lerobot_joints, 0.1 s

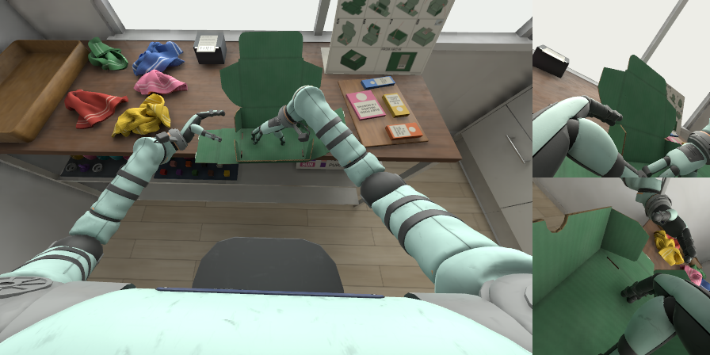R joints 52 15 -29 76 89 -92 -21, 521 6 773, 1 3 -100, 4 100 3, 81, tips 13 -10 102, 18 88 104, 4 90 105. L joints 18 40 -15 99 122 -34 17, 517 156 862, 4 -99 -15, -100 -4 -6, 81, tips 13 11 103, 17 -86 105, 3 -90 105. Torso joints 197. Base. Head 2 55. Camera 151 2 1294, 41 2 -91, 3 -100 -1
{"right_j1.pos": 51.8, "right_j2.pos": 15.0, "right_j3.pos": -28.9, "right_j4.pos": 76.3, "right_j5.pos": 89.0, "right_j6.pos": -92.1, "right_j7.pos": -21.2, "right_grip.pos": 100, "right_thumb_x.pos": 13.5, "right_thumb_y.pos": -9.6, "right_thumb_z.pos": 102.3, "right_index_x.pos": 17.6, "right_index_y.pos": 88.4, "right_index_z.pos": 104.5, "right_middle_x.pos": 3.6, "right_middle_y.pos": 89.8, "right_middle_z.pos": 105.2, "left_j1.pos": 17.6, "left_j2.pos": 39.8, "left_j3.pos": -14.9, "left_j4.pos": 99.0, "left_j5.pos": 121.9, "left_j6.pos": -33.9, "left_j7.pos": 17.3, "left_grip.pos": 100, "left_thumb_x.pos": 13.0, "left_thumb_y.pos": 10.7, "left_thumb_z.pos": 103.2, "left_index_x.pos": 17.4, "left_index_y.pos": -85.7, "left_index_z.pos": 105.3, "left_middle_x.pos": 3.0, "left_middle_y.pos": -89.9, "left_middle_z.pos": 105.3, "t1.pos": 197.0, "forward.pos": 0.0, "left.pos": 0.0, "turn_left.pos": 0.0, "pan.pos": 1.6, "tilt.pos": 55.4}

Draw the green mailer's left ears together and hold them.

{"right_j1.pos": 52.2, "right_j2.pos": 14.3, "right_j3.pos": -29.7, "right_j4.pos": 74.3, "right_j5.pos": 88.0, "right_j6.pos": -92.1, "right_j7.pos": -21.5, "right_grip.pos": 88, "right_thumb_x.pos": 13.6, "right_thumb_y.pos": -5.6, "right_thumb_z.pos": 102.5, "right_index_x.pos": 17.7, "right_index_y.pos": 88.9, "right_index_z.pos": 104.3, "right_middle_x.pos": 3.5, "right_middle_y.pos": 86.8, "right_middle_z.pos": 107.3, "left_j1.pos": 17.9, "left_j2.pos": 39.2, "left_j3.pos": -14.3, "left_j4.pos": 98.4, "left_j5.pos": 122.5, "left_j6.pos": -34.4, "left_j7.pos": 16.6, "left_grip.pos": 100, "left_thumb_x.pos": 13.0, "left_thumb_y.pos": 10.7, "left_thumb_z.pos": 103.5, "left_index_x.pos": 17.5, "left_index_y.pos": -89.7, "left_index_z.pos": 103.6, "left_middle_x.pos": 3.4, "left_middle_y.pos": -89.5, "left_middle_z.pos": 105.5, "t1.pos": 196.2, "forward.pos": -0.1, "left.pos": 0.0, "turn_left.pos": 0.0, "pan.pos": 1.6, "tilt.pos": 55.4}
